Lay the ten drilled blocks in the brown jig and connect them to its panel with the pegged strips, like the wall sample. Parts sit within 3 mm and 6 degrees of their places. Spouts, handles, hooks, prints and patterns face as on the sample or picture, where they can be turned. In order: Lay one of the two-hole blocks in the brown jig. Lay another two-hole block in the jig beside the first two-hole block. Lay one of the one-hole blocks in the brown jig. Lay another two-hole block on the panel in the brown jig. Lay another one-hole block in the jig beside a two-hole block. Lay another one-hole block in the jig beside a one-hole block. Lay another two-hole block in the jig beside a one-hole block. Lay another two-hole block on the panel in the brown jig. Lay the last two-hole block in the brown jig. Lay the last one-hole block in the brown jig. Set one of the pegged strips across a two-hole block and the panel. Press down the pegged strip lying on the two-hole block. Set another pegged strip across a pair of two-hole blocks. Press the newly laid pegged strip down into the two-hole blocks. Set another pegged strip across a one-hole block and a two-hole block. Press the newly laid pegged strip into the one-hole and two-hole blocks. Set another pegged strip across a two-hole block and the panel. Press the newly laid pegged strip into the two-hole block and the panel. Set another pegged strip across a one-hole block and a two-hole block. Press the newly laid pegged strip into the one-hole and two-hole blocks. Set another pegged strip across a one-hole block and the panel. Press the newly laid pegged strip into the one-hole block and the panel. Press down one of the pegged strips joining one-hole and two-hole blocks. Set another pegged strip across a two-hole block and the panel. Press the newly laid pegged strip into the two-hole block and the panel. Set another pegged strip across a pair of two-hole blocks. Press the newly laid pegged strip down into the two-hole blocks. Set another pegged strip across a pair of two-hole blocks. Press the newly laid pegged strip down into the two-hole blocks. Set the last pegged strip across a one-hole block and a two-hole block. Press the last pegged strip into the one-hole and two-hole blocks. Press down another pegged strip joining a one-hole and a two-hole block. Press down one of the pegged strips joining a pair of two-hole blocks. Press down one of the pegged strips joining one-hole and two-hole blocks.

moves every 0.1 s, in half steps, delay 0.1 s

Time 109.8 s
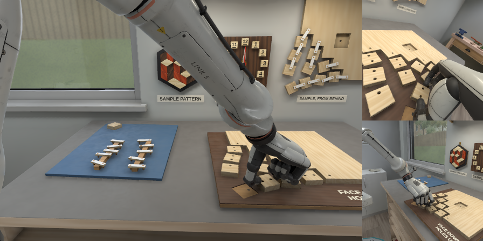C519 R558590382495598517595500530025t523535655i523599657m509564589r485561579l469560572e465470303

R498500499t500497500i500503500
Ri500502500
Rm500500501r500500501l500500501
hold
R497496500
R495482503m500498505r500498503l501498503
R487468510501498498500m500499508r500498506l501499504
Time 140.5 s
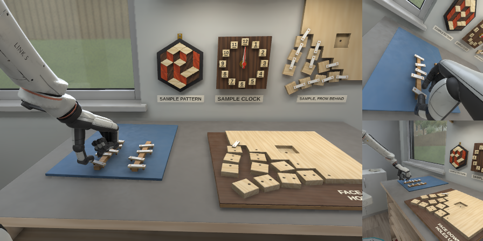C519 R431586409499600501547500588006t525547655i525587657m509562605r486557594l469556584e439465293

hold
R503500500
hold
hold
hold
R505506504500502500500
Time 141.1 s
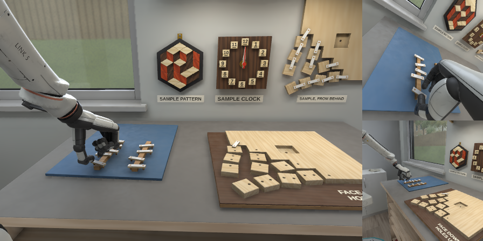C519 R431587410498600501547500588006t525547655i525587657m509562605r486557594l469556584e439465293

R507512508
R505516507
R503514502
R503512500
hold
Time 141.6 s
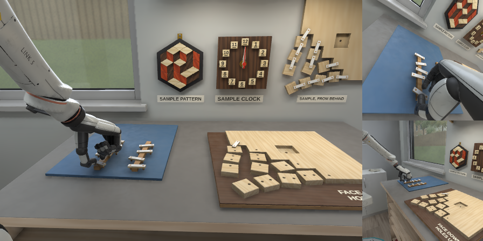C519 R432590411498600501547500588006t525547655i525587657m509562605r486557594l469556584e438466296

R501502498
hold
hold
Rt500503500i500497500
Rt500505500i501495500
hold
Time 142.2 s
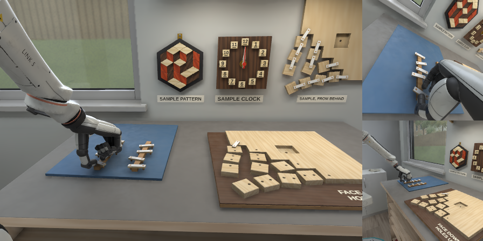C519 R432591411498600501547500588002t525549655i525584657m509562605r486557594l469556584e438466297

Rt500504500i501495500
Rt500503500i500495500
Rt500503500i500495500
Rt500500499i500498499
Rt500503497i500496497m500500497r500500497l501500498
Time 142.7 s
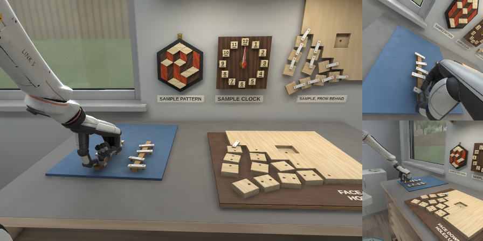C519 R432591411498600501547500588000t524552656i526581658m509562605r486557594l469556584e438466297

Rt501505496i501494496m500499495r500500496l501501496
Ri501495497r500500496
Rt501507497i501494497m500500495r500500496l501501496
Rm500500495r500500496l501501497
Rr500501496l501501497
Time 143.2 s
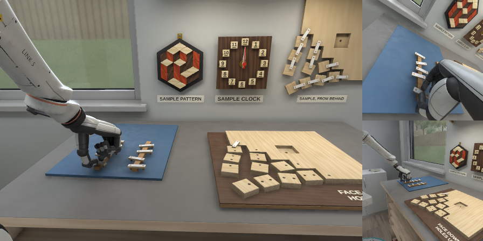C519 R432591411498600501547500588000t525551655i526580657m509561599r486557588l470557579e438466297

Rm500500496r500501496l500501497
Rm500500496r500501496l500501497
R501496498
R501482498m500501496r500501496l500501497
R507464501500504500500
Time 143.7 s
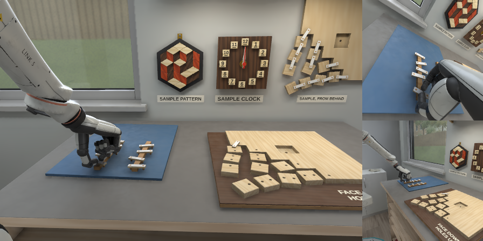C519 R432590411498600501548500588000t525551655i526580657m509561592r486558582l470558575e438466296

R530452503500514500500
R556452506500526500500m500502498r499502499l500501499
R579464506500534500500
R592480509500536500500
R598494511500536500500
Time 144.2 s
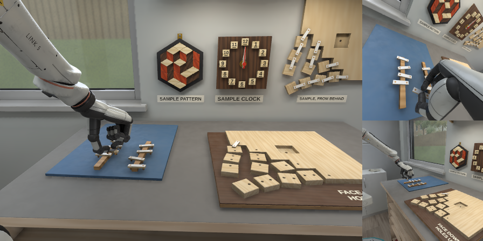C519 R448580413498600502567500574000t525551655i526580657m509564589r486560580l469560573e440465294

R597498510501536498500
R598500508501538498500
R597500510501538498500
R597500510500536497500
R599500509500536497500
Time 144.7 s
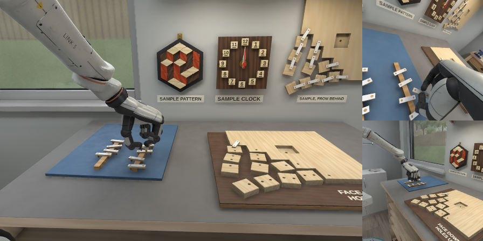C519 R471579415497600503586501551000t525551655i526580657m509564589r486560580l469560573e441466300

R597500510501536498500
R599500509501538498500
R597500510500538497500
R597500510500538497500
R595500508501536498500
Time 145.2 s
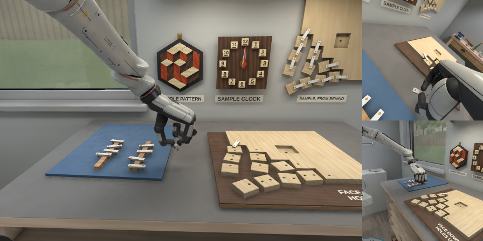C519 R498579418498600503598502518000t525551655i526580657m509564589r486560580l469560573e447470313

R598500508501536498500
R598500508501536498500
R597500510501536498500
R594500510501536498500
R592502509501536498500
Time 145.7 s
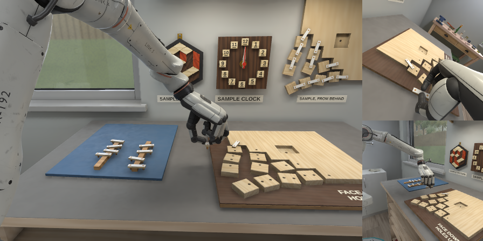C519 R524579421498600505599503484000t525551655i526580657m509564589r486560580l469560573e456477326

R589504506498534499500
R582508506500532500500
R558514504501524498500
R533518503501514498500
R512512501
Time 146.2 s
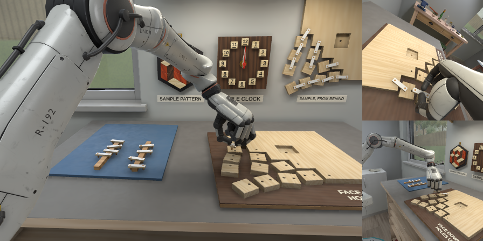C519 R545583424498600505590504457000t525551655i526580657m509564589r486560580l469560573e469491340

hold
R498496496500500497500
hold
hold
hold
hold
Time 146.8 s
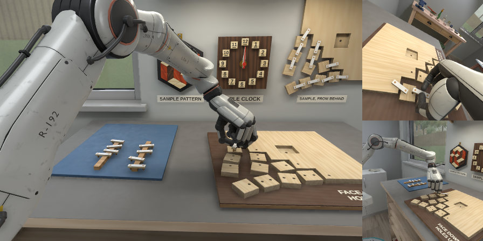C519 R545583423499600505590503457000t525551655i526580657m509564589r486560580l469560573e469491341

hold
R497496498
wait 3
R497498495511498496500
R498498493523498490500
R497496490528496487500
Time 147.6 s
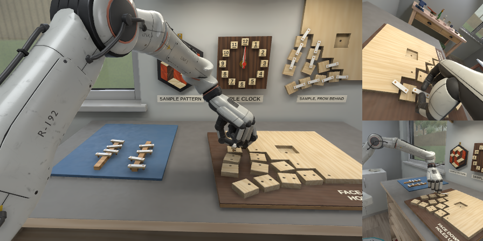C519 R545584424500600508590503457000t525551655i526580657m509564589r486560580l469560573e468490339

R496496492527496488500
R495498493519498492500
hold
hold
hold
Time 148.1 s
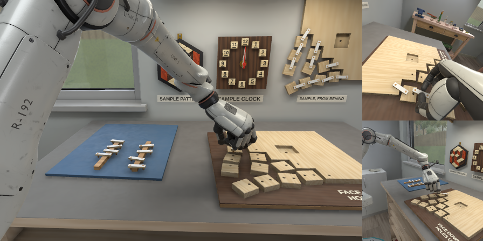C519 R545583423508596526592503460000t525551655i526580657m509564589r486560580l469560573e464482331

R497506498
R497514498
R497516498
R498510499
R498506499
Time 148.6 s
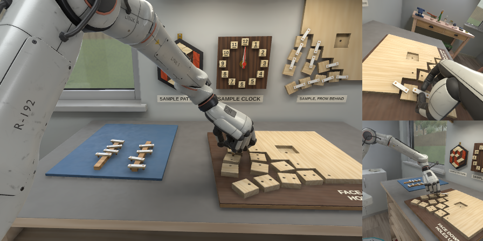C519 R545586423508596526591503460000t525551655i526580657m509564589r486560580l469560573e465483332

R500506497
Rt499506497r500501499
hold
hold
hold
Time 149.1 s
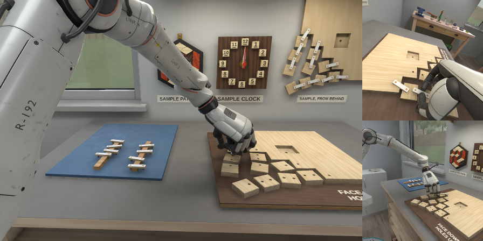C519 R545587423508596526592503460000t524551655i526580657m509564589r486561579l469560572e465483332

Rt500503499i501497499
Rt501500500i500499500
Rt500499500i500501500
Rt500498500i500502500
R498498499t500497500i500503500
Rt500498500i500504500m500498506r500498505l501497503
Ri499503500m500497510l500498504
Rm500498512r500496506l501497508
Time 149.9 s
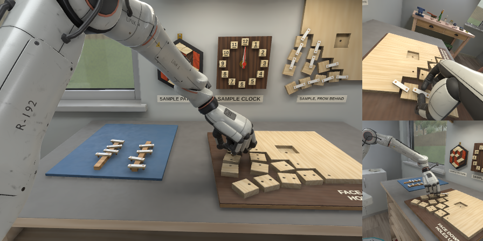C519 R545588423508596526592503460003t525548655i526584657m509563592r486559582l469558574e465483332

R497494500m500500509r500499507l500499504
R498488503m500501506
R493486515502500501500m500500503r500500506l500500502
R486492535502500504500m500500502r500500503
R484500536502500504500r500500503l501500502
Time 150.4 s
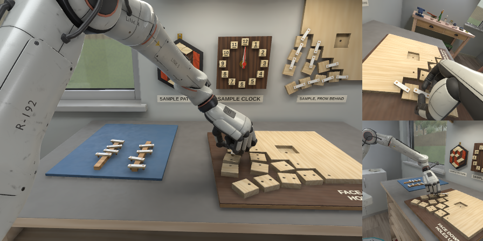C519 R544586426508596526591504460003t525548655i525585657m509561604r486557591l469556580e465484334

R491508518m500501501r500500502l501500502
R498512503l501500502
R498514499l500500502
R497516498l500499502
R494524498
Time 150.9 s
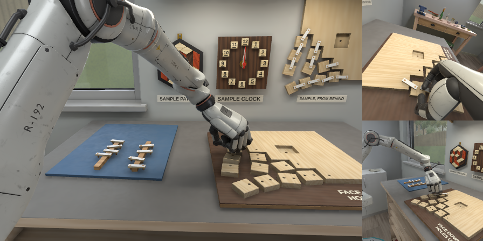C519 R543588430507596527591505460003t525548655i525584656m509562605r486557594l469556583e465486336

R494526498l501499501
R494524498
R496516499i499502504
R497502498i499503504
R497490495i499503504
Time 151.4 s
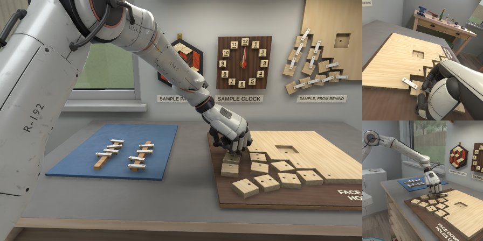C519 R543588430508596527591504460003t525548655i526583654m509562605r486557594l470555585e465486336

R496478489i499503503
R491476473
R481486452i500500499
R480500451i501499498
R486508469
